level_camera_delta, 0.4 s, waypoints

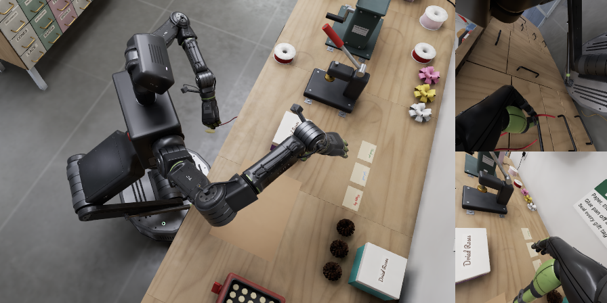R 333 989 490, 0 100 0, 94 0 35, 96, tips 15 -12 123, 21 106 124, 4 106 125, -13 107 122, -28 104 102. L -7 1376 804, 34 94 -4, 12 0 99, 0, tips 15 -38 126, 17 -51 125, 6 -45 63, -10 -43 56, -22 -42 51. Camera 2062, 4 90 44, 100 -4 0

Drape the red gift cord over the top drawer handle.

R500500500500500500500 L504523495499500496500t501482494i502514495m500500501r500500500l501501501
